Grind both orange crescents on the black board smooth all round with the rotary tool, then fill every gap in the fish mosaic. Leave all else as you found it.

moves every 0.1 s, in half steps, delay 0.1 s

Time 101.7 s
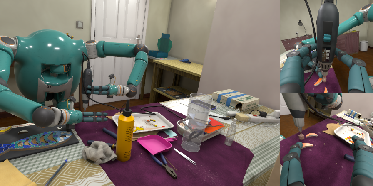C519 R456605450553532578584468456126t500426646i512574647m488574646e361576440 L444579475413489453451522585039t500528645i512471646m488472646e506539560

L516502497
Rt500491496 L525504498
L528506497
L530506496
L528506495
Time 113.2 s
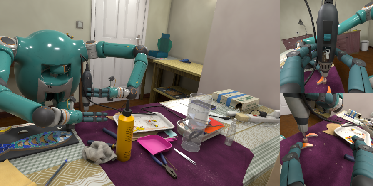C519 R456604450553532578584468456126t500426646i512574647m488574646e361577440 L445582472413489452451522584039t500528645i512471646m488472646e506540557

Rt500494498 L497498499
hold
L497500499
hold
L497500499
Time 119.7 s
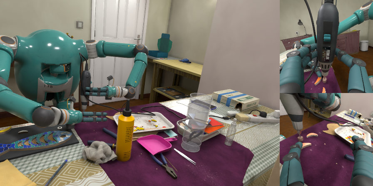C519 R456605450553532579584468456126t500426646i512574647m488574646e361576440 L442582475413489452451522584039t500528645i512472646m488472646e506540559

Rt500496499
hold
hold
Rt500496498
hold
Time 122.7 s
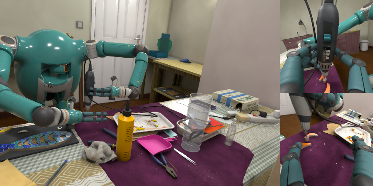C519 R456605450553532579584468456126t500425645i512574647m488574646e361576440 L447581474413489452451522584039t500528645i512472646m488472646e506540559

L497500491
L496500493
Rt500496499 L496500493
Rt500497499
L499498496
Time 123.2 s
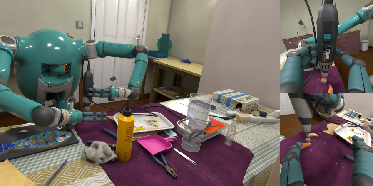C519 R456605450553532579584468456126t500425645i512574647m488574646e361576440 L446581472413489452451522584039t500528645i512472646m488472646e506540557

hold
hold
hold
hold
hold
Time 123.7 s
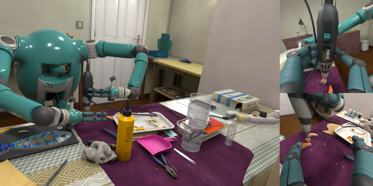C519 R456605450553532579584468456126t500426646i512574647m488574646e361576440 L446581471413489452451522584039t500528645i512472646m488472646e506540557

hold
hold
L499500498
hold
hold
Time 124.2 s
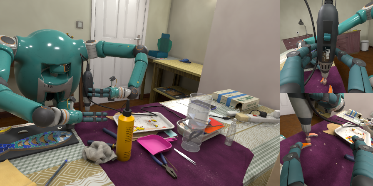C519 R456605450553532579584468456126t500426646i512574647m488574646e361576440 L446581471413489452451522584039t500528645i512472646m488472646e506540557

L497498499
hold
hold
L499500498
hold
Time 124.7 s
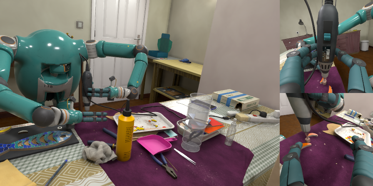C519 R456604450553532579584468456126t500426646i512574647m488574646e361576440 L446581472413489452451522584039t500528645i512472646m488472646e506540557

hold
L497500499
Rt500497499
hold
L499498498
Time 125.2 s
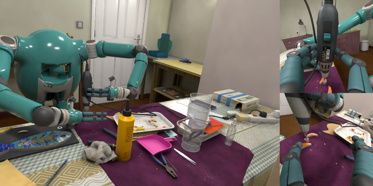C519 R456605450553532579584468456126t500426646i512574647m488574646e361576440 L445581472413489452451522584039t500528645i512472646m488472646e506540557

hold
L499498498
hold
L497500499
hold
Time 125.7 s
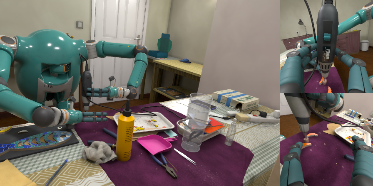C519 R456605450553532579584468456126t500426646i512574647m488574646e361576440 L445581472413489452451522584039t500528645i512472646m488472646e506540557

hold
L499498498
hold
Rt500496498 L497500499
hold
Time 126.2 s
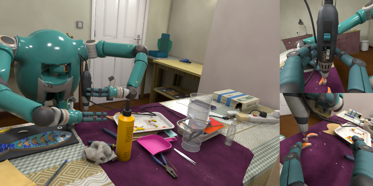C519 R456605450553532579584468456126t500426646i512574647m488574646e361576440 L444581472413489452451522584039t500528645i512472646m488472646e506540557

hold
L499498496
hold
Rt500497499 L497498499
hold
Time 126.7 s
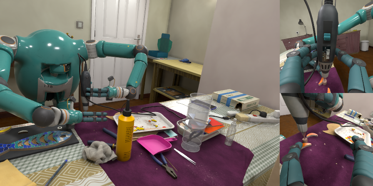C519 R456605450553532579584468456126t500426645i512574647m488574646e361576440 L444581472413489452451522584039t500528645i512472646m488472646e506540557

L499500498
Rt500497499
hold
hold
hold
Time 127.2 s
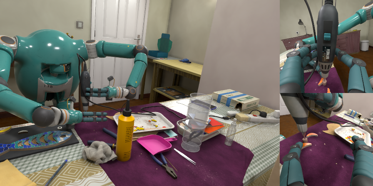C519 R456605450553532579584468456126t500427646i512574647m488574646e361576440 L444581472413489452451522584039t500528645i512472646m488472646e506540557

L504498505
L508500510
L511500513
Rt500496499 L509500514
L507500508
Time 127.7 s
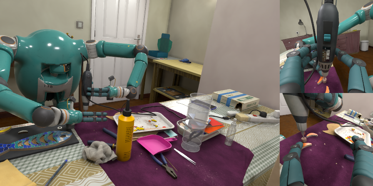C519 R456605450553532579584468456126t500427646i512574647m488574646e361576440 L445581474413489452451522584039t500528645i512472646m488472646e506540559

hold
hold
Rt500495498
hold
Rt500494497
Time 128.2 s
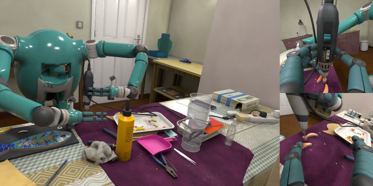C519 R456605450553532579584468456126t500427647i512574647m488574646e361576440 L446581475413489452451522584039t500528645i512472646m488472646e506540560

hold
Rt500494497
hold
Rt500493497
hold
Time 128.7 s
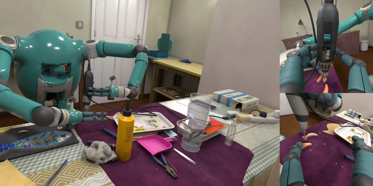C519 R456605450553532579584468456126t500426646i512574647m488574646e361576440 L446581475413489452451522584039t500528645i512472646m488472646e506540560

hold
hold
Rt500493497
hold
hold
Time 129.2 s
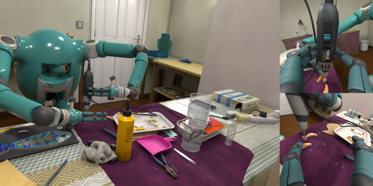C519 R456604450553532579584468456126t500426646i512574647m488574646e361576440 L446581475413489452451522584039t500528645i512472646m488472646e506540560

hold
hold
hold
hold
hold
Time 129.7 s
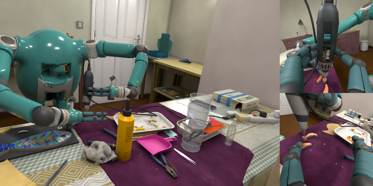C519 R456604450553532579584468456126t500426646i512574647m488574646e361576440 L446581475413489452451522584039t500528645i512472646m488472646e506540560

hold
hold
Rt500492496
hold
hold
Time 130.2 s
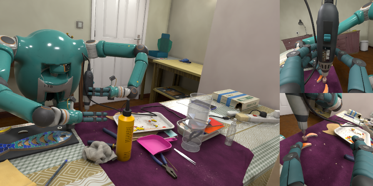C519 R456604450553532579584468456126t500426646i512574647m488574646e361576440 L446581475413489452451522584039t500528645i512472646m488472646e506540560

hold
Rt500493497
hold
Rt500494498
hold
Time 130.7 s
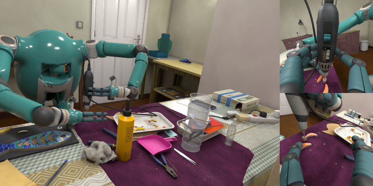C519 R456604450553532578584468456126t500426645i512574647m488574646e361576440 L446581475413489452451522584039t500528645i512472646m488472646e506540560

hold
hold
hold
hold
R498522501 L500496500
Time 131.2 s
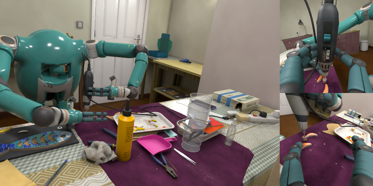C519 R456604450553532579584468456126t500426646i512574647m488574646e361576440 L446581475413489452451522584039t500528645i512472646m488472646e506540560

R499516503t500493497 L500494500
R499508503 L500490500
R501500502 L498490501
R501486502 L494490500
R503476503496498495500 L489490497501500497500
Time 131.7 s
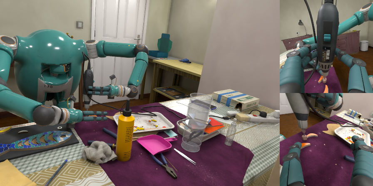C519 R457604451553533578584467457126t500422645i512574647m488574646e360576439 L445580475413489452451522584039t500528645i512472646m488472646e507539561

R518476509499490496500t500501500 L480492496501500496500
R532486515499484498500t500504502 L476496497502500493500
R525500513500488500500t500505502 L473498496502498493500
R508508506 L473496496500498494500e500490494
L477496495501498496500e496492493
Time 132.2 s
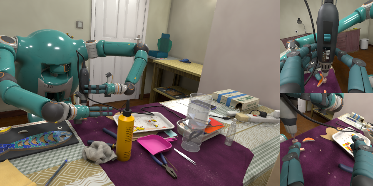C519 R461600453547533582587465464126t500423645i512574647m488574646e370572443 L440579474413494451451523584039t500528645i512472646m488472646e506537561

L484498497501500497500e496490495
L494500500e499496496
R502502499
L498496501500500500500
hold
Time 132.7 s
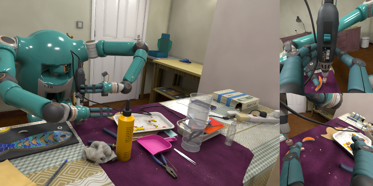C519 R461601453547533582586465464126t500425645i512574647m488574646e370573443 L437579474413496451451524584039t500528645i512472646m488472646e506535560

hold
hold
hold
hold
hold
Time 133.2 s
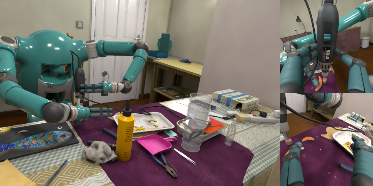C519 R461601453547533582586465464126t500425645i512574647m488574646e370573443 L437578474413496451451524584039t500528645i512472646m488472646e506535560

hold
hold
hold
R496504501
R495508504
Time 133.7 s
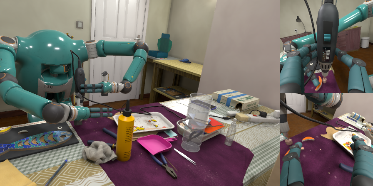C519 R461601453547533582586465464126t500425645i512574647m488574646e370573443 L437578474413496451451524584039t500528645i512472646m488472646e506535560

R494512502
R494514502
R496514501
R499514498
R501520496
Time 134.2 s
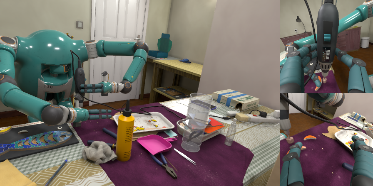C519 R460604454547532582586465464126t500426646i512574647m488574646e368575443 L437578474413496451451524584039t500528645i512472646m488472646e506535560

R501524496
R501526497t500497499 L501500497
R501526497
Rt500495498
Rt500494498
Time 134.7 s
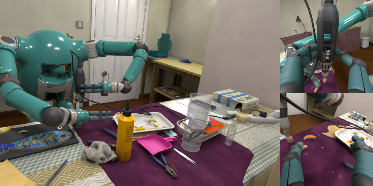C519 R460605453547532583587468463126t500428647i512574647m488574646e371574444 L437579474413496451451524584039t500528645i512472646m488472646e506535560

hold
Rt500493497
Rt500493497
Rt500492497
Rt500492496
